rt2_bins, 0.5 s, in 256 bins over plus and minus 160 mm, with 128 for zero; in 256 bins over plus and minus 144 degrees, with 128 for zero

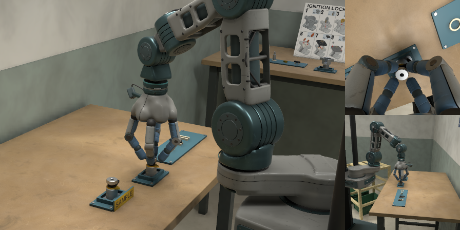R 462 68 63, -1 1 -100, -86 -51 0, 28, tips 0 -24 157, 23 0 157, 0 24 157, -24 0 157. Camera -353 1112 594, 56 -77 -31, -80 -60 6

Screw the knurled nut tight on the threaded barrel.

0 128 129 128 128 128 178 208 128 128 128 128 128 128 128 129 128 127 128 128
